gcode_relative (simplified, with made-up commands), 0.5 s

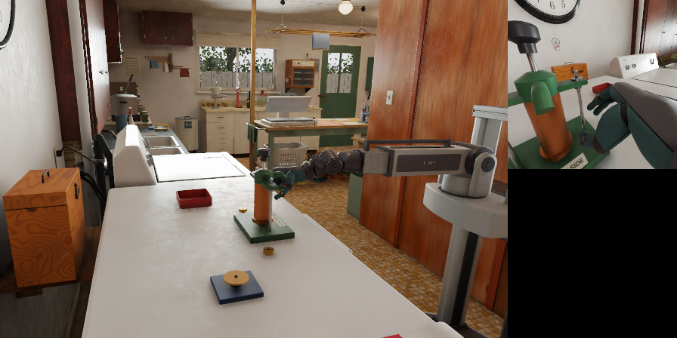R 784 39 1037, 63 40 -66, 68 -69 24, 39, tips 15 20 122, 24 75 123, 6 75 122, -9 31 78, -18 33 70. Base. Camera 1049 1163 1414, -18 -95 -25, -98 18 2

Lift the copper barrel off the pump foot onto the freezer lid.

G91 G1 X-15.5 Y30.1 Z14.8 A13.5 B-7.1 C-13.9 S39.6
